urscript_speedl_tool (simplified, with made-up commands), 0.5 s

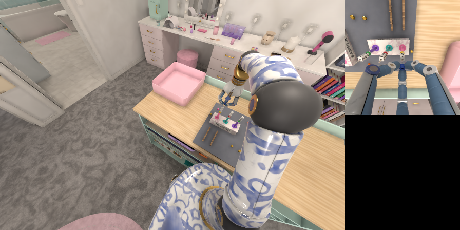R 303 505 427, 1 100 0, -42 0 91, 11, tips 0 -14 146, 12 7 146, -11 6 146. Base. Camera 717, 0 83 56, 100 0 0

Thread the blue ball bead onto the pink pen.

speedl(in_tool([-0.001, 0.000, 0.017, 0.00, 0.00, 0.00]), a=5)
rq_move(255)
set_thumb([0.000, 0.000, 0.000])
set_index([0.000, 0.000, 0.000])
set_middle([0.000, 0.000, 0.000])
set_base([0.000, 0.000, 0.000])
